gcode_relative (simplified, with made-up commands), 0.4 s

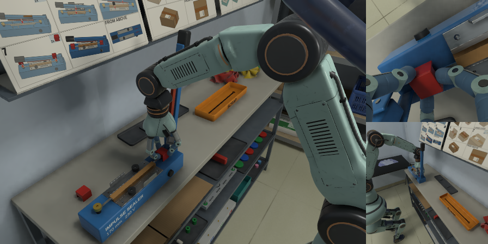R 474 1 930, 0 -6 -100, 87 49 -3, 28, tips 0 -24 147, 17 10 145, -21 12 147. Base. Camera 50 498 1489, 47 -68 -57, -82 -58 1

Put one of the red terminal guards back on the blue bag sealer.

G91 G1 X0.1 Y1.5 Z-12.5 A0.0 B0.0 C0.0 S11.6
M100 (thumb) 0.0 13.6 -11.9
M100 (index) -14.7 -8.7 -15.9
M100 (middle) 15.4 -7.9 -17.6
